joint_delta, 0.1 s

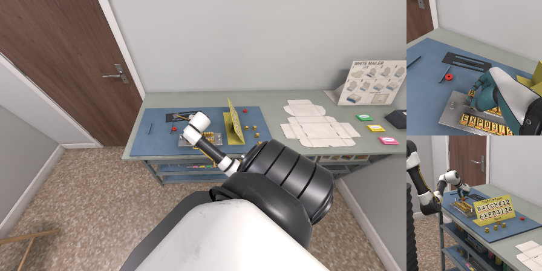R joints -2 21 111 -1 -72 64, 457 -358 943, 27 22 -94, 65 -76 0, 4, tips 15 32 124, 16 58 125, 6 45 63, -10 42 56, -22 42 51. Torso joints 453. Base. Head -46 53. Camera 42 -58 1548, 42 -43 -80, -72 -70 0

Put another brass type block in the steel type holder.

R478529516551521471496t502512497i502489496m500499500r500500500l500500500 B500500500
